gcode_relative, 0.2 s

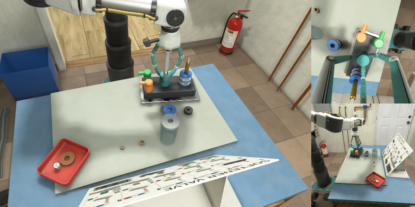R 461 104 904, 0 0 -100, -93 37 0, 35, tips 0 -24 199, 21 11 199, -20 13 199. Base. Camera 1054 -147 1484, -61 23 -76, 30 95 5

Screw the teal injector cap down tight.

G91 G1 X0.3 Y-0.1 Z0.0 A-0.4 B-0.2 C-22.8 S20.5
